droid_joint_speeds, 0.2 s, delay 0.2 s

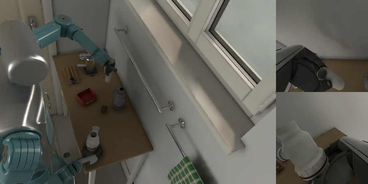R joints -20 19 -27 104 21 5 62, 337 -59 780, 35 88 -31, 93 -37 0, 51, tips 15 12 124, 21 78 125, 4 79 126. L joints 88 52 -90 114 48 -100 112, 501 303 959, 0 0 -100, -62 -79 0, 23, tips 15 -29 124, 22 -68 125, 4 -65 125. Torso joints 314. Base. Camera 184 -605 1949, 34 56 -76, 93 -31 19

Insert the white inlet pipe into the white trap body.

[0.00, 0.00, 0.00, 0.01, 0.00, -0.01, 0.00, 0.62, 0.000, 0.000, 0.000, 0.000, 0.000, 0.000, 0.000, 0.000, 0.000, 0.15, -0.43, -0.13, 0.33, 0.10, -0.15, 0.18, 0.92, 0.000, 0.000, 0.000, 0.000, 0.000, 0.000, 0.000, 0.000, 0.000, -0.003, 0.000, 0.000, 0.00]
